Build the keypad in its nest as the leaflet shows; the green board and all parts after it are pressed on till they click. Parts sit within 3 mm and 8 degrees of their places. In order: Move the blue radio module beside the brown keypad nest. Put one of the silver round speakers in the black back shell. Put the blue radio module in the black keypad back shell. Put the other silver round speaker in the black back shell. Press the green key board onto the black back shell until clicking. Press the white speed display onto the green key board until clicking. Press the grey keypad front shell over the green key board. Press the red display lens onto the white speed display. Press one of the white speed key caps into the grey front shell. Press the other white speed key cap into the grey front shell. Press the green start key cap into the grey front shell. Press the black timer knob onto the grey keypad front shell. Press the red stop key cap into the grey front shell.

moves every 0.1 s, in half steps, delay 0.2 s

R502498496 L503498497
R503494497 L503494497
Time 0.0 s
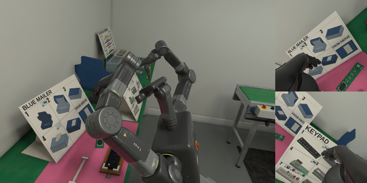C526 R514618539501600500403501523096t515488623i521606624m504606625r487607622l472604602e593619558 L473615461500600500597500477096t515512623i521394624m504394625r487393622l472396602e479599385

R505484496e506486498 L505484496e504488502
R507472496501500502500e515472496 L506472495501500502500e507476499
R509460495e519456495 L509460495e512464498
R507454496501500502500e519446495 L507454496501500502500e514458498
R503446497e519436492 L503446497e517450499
R500442497e519432489 L500442497e520448499
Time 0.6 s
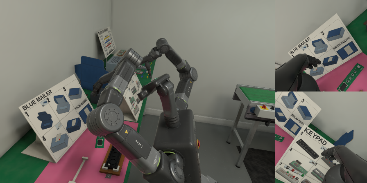C526 R516610538500600500403500523096t515488623i521606624m504606625r487607622l472604602e597611556 L474608461499600500597501477096t515512623i521394624m504394625r487393622l472396602e482592385

R500448497e516438492 L500448497e517452499
R500452497e516442494 L500454497e516454497
R502456499e517446496 L500456497e514454498
R502454499e516444494 L502454496e516454497
R500454497e515446496 L503456497e514454498
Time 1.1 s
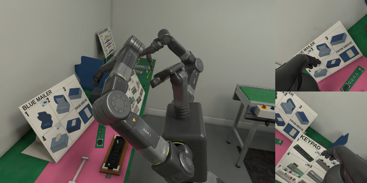C526 R516598538500600500403500523096t515488623i521606624m504606625r487607622l472604602e601594554 L475595461499600500597501477096t515512623i521394624m504394625r487393622l472396602e486580384

R500454497e515446496 L502456499e514454498
R500456497e513448497 L499458498e514456498
R500454497e512446495 L497454497e514456498
R500456497e512448495 L500456497e513456500
R500458497e512448495 L500458497e513456500
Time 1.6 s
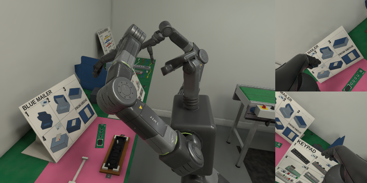C526 R516588538500600500403500523096t515488623i521606624m504606625r487607622l472604602e604580552 L475586461499600500597501477096t515512623i521394624m504394625r487393622l472396602e490568383

R499456498e510448497 L500458497e513456500
R497454497e507448496 L497456497e511456501
R497454497e507446496 L497454497e511456501
R497456497e507448496 L499456498e511456501
R499456498e507450496 L499458498e511456501
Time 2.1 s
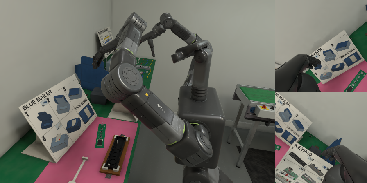C526 R516577538500600500403500523096t515488623i521606624m504606625r487607622l472604602e606566551 L474575461499600500597501477096t515512623i521394624m504394625r487393622l472396602e493558382

R499458498e506452498 L499460498e510458502
R499456498e504452499 L497458497e510458502
R496456498e503450497 L497456497e510456502
R497458497500500500500e503452497 L496460498e507458502
R497462497e503454500 L496464498499500498500e505460503
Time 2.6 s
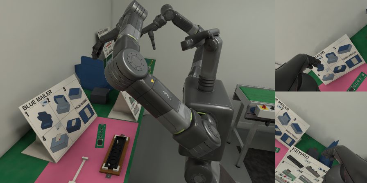C526 R515565539500600500403500523096t515488623i521606624m504606625r487607622l472604602e607553550 L474563461499600500597501477096t515512623i521394624m504394625r487393622l472396602e495547382

R499466498e503458503 L497468497e503460500
R497476500499500498500e501468504 L499476498e502470499
hold
R497496497
L497498497
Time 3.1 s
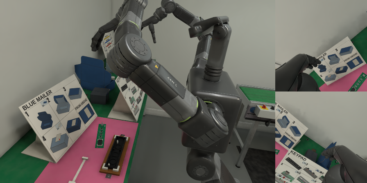C526 R515559539501600500403501523096t515488623i521606624m504606625r487607622l472604602e607544550 L474557461500600499597500477096t515512623i521394624m504394625r487393622l472396602e496539382

hold
R500496497
hold
E497501
E481508
E451521
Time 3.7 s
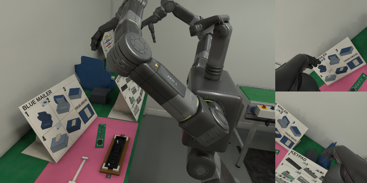C526 R515559539501600500403501523096t515488623i521606624m504606625r487607622l472604602e607544550 L473557461500600499597500477096t515512623i521394624m504394625r487393622l472396602e496539382

E416535
E385548
E367556
E363558
E376553
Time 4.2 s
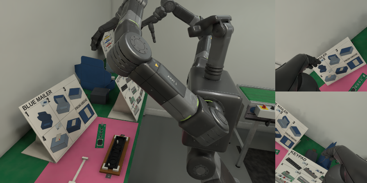C526 R515559539501600500403501523096t515488623i521606624m504606625r487607622l472604602e607544550 L473557461500600499597500477096t515512623i521394624m504394625r487393622l472396602e496539382

E403541
E440526
hold
hold
hold
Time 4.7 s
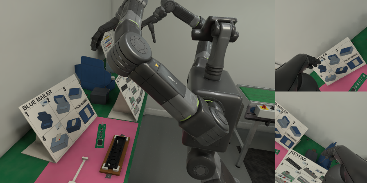C526 R515559539501600499403501523096t515488623i521606624m504606625r487607622l472604602e607544550 L473557461500600499597500477096t515512623i521394624m504394625r487393622l472396602e496539382

hold
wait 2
E501500
E514499
E539498
E572497
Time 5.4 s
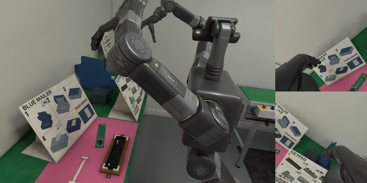C526 R515559539501600500403501523096t515488623i521606624m504606625r487607622l472604602e607544550 L473557461500600499597500477096t515512623i521394624m504394625r487393622l472396602e496539382

E605496
E632495
E651494
E661494
E661494
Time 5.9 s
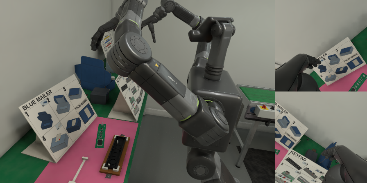C526 R515559539501600500403501523096t515488623i521606624m504606625r487607622l472604602e607544550 L473557461500600499597500477096t515512623i521394624m504394625r487393622l472396602e496539382

E650495
E629495
E599496
E564497
hold
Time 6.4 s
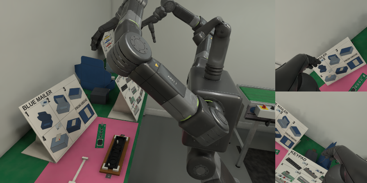C526 R515559539501600500403501523096t515488623i521606624m504606625r487607622l472604602e607544550 L473557461500600499597500477096t515512623i521394624m504394625r487393622l472396602e496539382

hold
hold
hold
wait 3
B500499500
B499496500
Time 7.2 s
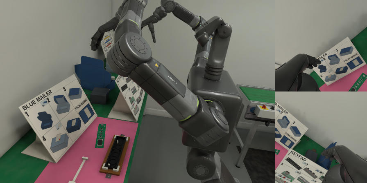C526 R515559539501600499403501523096t515488623i521606624m504606625r487607622l472604602e607544550 L473557461500600499597500477096t515512623i521394624m504394625r487393622l472396602e496539382

B499492501
B499487501
B498483502
B497479502
B497475502
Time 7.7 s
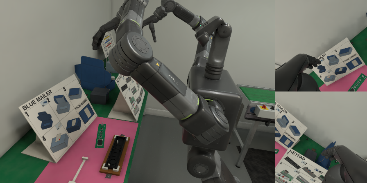C526 R516559544501600500403501522096t515488623i521606624m504606625r487607622l472604602e609544555 L475557466500600500597500478096t515512623i521394624m504394625r487393622l472396602e498539387

B496471502
B496468503
B495464504
B495461504
B495457504
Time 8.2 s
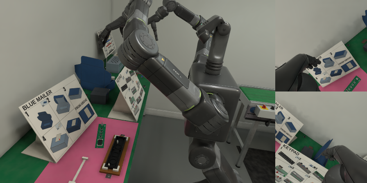C526 R521559558501600500402501521096t515488623i521606624m504606625r487607622l472604602e613544569 L480557480500600500598500479096t515512623i521394624m504394625r487393622l472396602e504539400

B495454504
B494451504
B493448505
B493445505
B493444505
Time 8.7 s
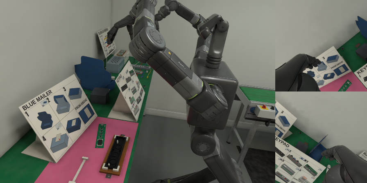C526 R526559578501600500402501520096t515488623i521606624m504606625r487607622l472604602e619544592 L487557499500600500598500480096t515512623i521394624m504394625r487393622l472396602e512539422

B493442505
B492439506
B492437506
B492437506
B492436506
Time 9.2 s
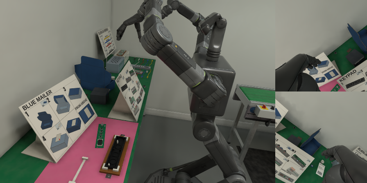C526 R534559606501600500402501518096t515488623i521606624m504606625r487607622l472604602e626544622 L496557526500600500598500482096t515512623i521394624m504394625r487393622l472396602e523539449

B492434506
B492432506
B492432506
B491432506
B492433506
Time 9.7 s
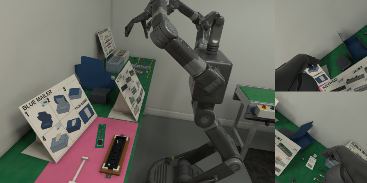C526 R542559640501600500401501516096t515488623i521606624m504606625r487607622l472604602e633544655 L507557560500600499599500484096t515512623i521394624m504394625r487393622l472396602e534539480

B492432507
B492434507
B491435506
B492437505
B492437506
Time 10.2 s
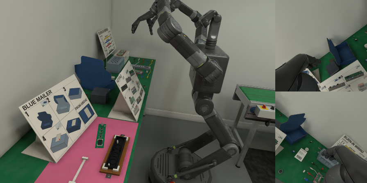C526 R549559672501600500401501513096t515488623i521606624m504606625r487607622l472604602e640544688 L516557591500600499599500486096t515512623i521394624m504394625r487393622l472396602e545539511

B492438506
B493440505
B493443505
B493444505
B493448505
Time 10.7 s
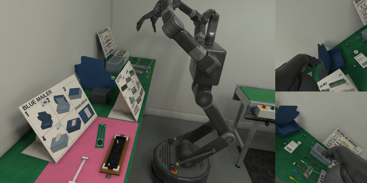C526 R555559701501600499401501511096t515488623i521606624m504606625r487607622l472604602e646544719 L523557619500600499599500488096t515512623i521394624m504394625r487393622l472396602e554539540

B494450505
B494453505
B495456504
B495459503
B495462503
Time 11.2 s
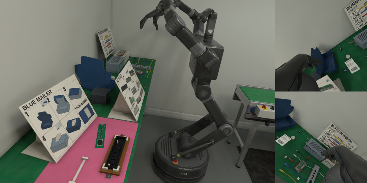C526 R560559723501600500400501510096t515488623i521606624m504606625r487607622l472604602e650543744 L529556641500600499599500490096t515512623i521394624m504394625r487393622l472396602e561539563

B496466503
B496470503
B497474503
B497478502
B498481502
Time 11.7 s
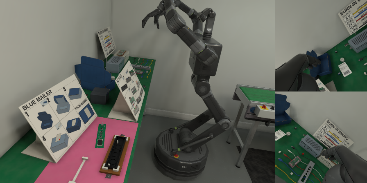C526 R562559737501600499400501509096t515488623i521606624m504606625r487607622l472604602e652543761 L532557655500600499600500491096t515512623i521394624m504394625r487393622l472396602e565539579

B498485501
B499490501
B499494500
hold
hold
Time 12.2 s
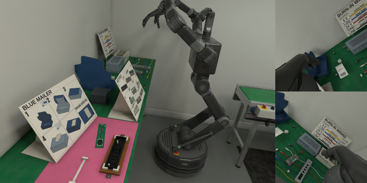C526 R563559744501600500400501509096t515488623i521606624m504606625r487607622l472604602e653543768 L533557661500600499600500491096t515512623i521394624m504394625r487393622l472396602e567539586

hold
hold
hold
hold
Lm500503500
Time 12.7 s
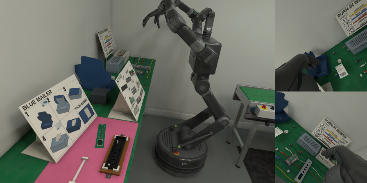C526 R563559743501600500400501509096t515488623i521606624m504606625r487607622l472604602e653544768 L533557661500600499600500491096t515512623i521394624m504394625r487393622l472396602e567539586

Li498500500m500520498r500513502l500503502
Li496500500m500547483r501546492l502524507
Li495500500m502556459r502561468l506556494
Lm502539454r502549450l507561465
Li498500500m502515467r502522458l504538454
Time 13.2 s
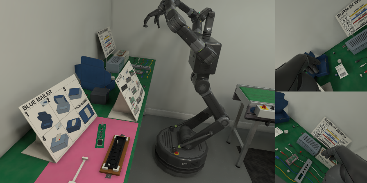C526 R563559743501600500400501509096t515488623i521606624m504606625r487607622l472604602e653544768 L533557661500600499600500491075t515512623i517395624m505450597r488450602l476439605e567539586

Ll501509465
Ll500500488
L500500496t500499500i500501500r500499494l501499495
L490520493t500494501i500507501e499502490
L473550488t500488501i500511501e495510478
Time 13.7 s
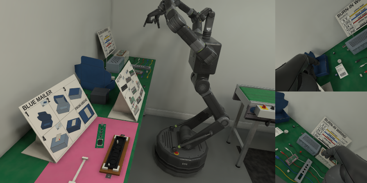C526 R563559744501600500400501509096t515488623i521606624m504606625r487607622l472604602e653544768 L533557661500600499600500491071t515512623i516395624m506456575r490461570l479462562e567539586

L457576481t500485501i500514501e484526471
L448588477500502500500t500487500i500514500e476540469
L445594479t500488500i500513500
L447598485t500486500i500513500
L447598487t500486500i500512500
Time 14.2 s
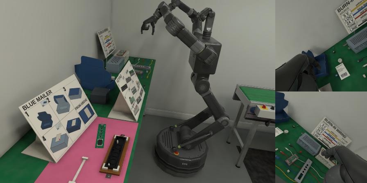C526 R563559743501600500400501509096t515488623i521606624m504606625r487607622l472604602e653544768 L523575657500600499600500491043t515493624i516415625m506456575r490460566l479461560e563546579

L445598481502502500500t500495500i500505500m500500499l500500499e471566480
L443600480t500503500i499500500m500500499e471570484
L443604480t500499500i500502500m500501500
L442604478t500497500i500502500m500500501
L442604474t500495500
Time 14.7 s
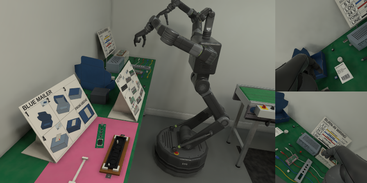C526 R563559744501600500400501509096t515488623i521606624m504606625r487607622l472604602e653544768 L509600654501600500599499489030t515485624i515424625m506456574r490460566l479461559e556562575

L444600473t500493499i500507499m500500499
L446594475t499500500i499500500m500500499l500500501
L451594479500502502500t500496500i500504500l501500500
L449600479t500501500i500497500m500500501l500500501
L453600483
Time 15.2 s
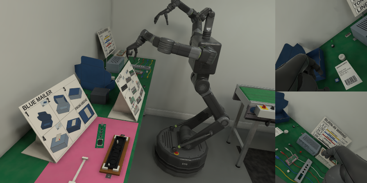C526 R563559744501600500400501509096t515488623i521606624m504606625r487607622l472604602e653544768 L493628648500600500599500489021t515478624i515429625m506457574r490460566l479461559e552576574

L457598485i500498500
L465594486
L471592488
L479584491
L485576491
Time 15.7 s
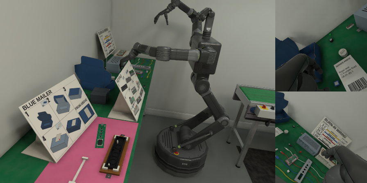C526 R563559744501600500400501509096t515488623i521606624m504606625r487607622l472604602e653544768 L484653646500600500599500488023t515479624i515427625m506457574r490460566l478461560e551590576

L490570493
L494570494
L498562496
L500550496
L502528496
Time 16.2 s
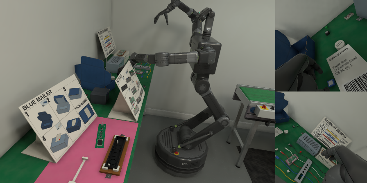C526 R563559744501600500400501509096t515488623i521606624m504606625r487607622l472604602e653544768 L481670645500600500599500488023t515479624i515427625m506457574r490460566l478461560e551600580

hold
L502500498
hold
hold
hold
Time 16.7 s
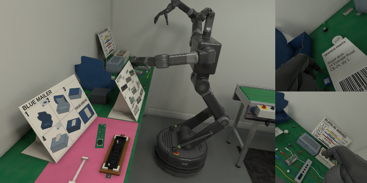C526 R563559744501600500400501509096t515488623i521606624m504606625r487607622l472604602e653544768 L481673644500600500599500489023t515479624i515427625m506457574r490460566l478461560e551602580

hold
L502496498
L502494498
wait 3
L498512496500502500500
L494524496500504500500
L496532498
